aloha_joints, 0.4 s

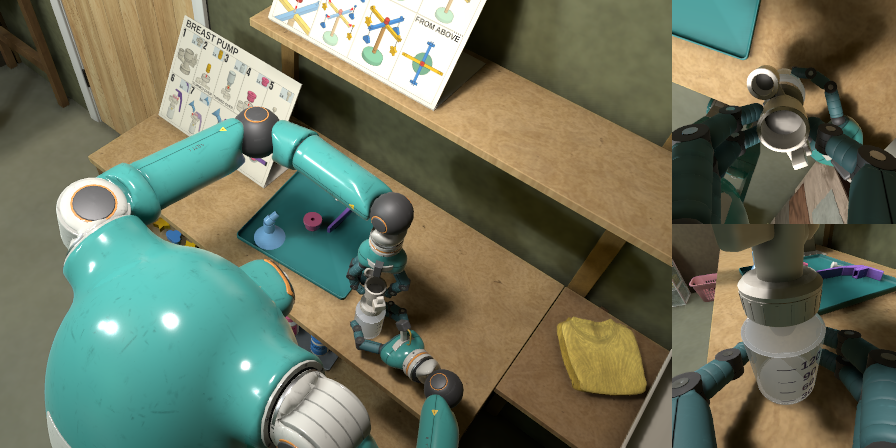R joints 5 39 -16 112 -82 49 -160, 363 -108 44, 29 90 -31, 95 -31 0, 55, tips 0 -36 145, 12 36 146, -12 37 146. L joints 98 17 -73 92 -92 91 26, 364 -105 162, 0 1 -100, 36 -93 -1, 35, tips 0 27 145, 12 -25 146, -12 -24 146. Torso joints 474. Base. Camera -212 -392 1176, 51 35 -79, 62 -78 6
[1.715, 0.297, -1.266, 1.601, -1.611, 1.589, 0.446, 0.27, 0.000, 0.027, 0.145, 0.012, -0.025, 0.146, -0.012, -0.024, 0.146, 0.079, 0.678, -0.275, 1.949, -1.429, 0.857, -2.799, 0.43, 0.000, -0.036, 0.145, 0.012, 0.036, 0.146, -0.012, 0.037, 0.146, 0.474, 0.000, 0.000, 0.000]

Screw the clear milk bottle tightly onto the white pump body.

[1.714, 0.297, -1.265, 1.602, -1.612, 1.590, 0.495, 0.16, 0.000, 0.004, 0.138, 0.012, -0.007, 0.140, -0.012, -0.008, 0.141, 0.085, 0.679, -0.275, 1.942, -1.419, 0.869, -2.811, 0.44, 0.000, -0.037, 0.145, 0.012, 0.037, 0.146, -0.012, 0.038, 0.146, 0.474, 0.000, 0.000, 0.000]
